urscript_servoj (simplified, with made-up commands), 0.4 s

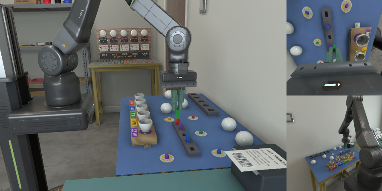R joints 22 43 88 0 50 70, 497 -248 907, 0 0 -100, -100 4 0, 8. Torso joints 472. Base. Camera 316 -899 1148, 10 95 -29, 99 -11 -2
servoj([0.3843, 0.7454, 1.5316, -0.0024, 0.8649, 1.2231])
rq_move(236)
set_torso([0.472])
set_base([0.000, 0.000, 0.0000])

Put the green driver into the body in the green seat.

servoj([0.2596, 0.5865, 1.7814, -0.0014, 0.7768, 1.3479])
rq_move(242)
set_base([0.000, 0.000, -0.0001])
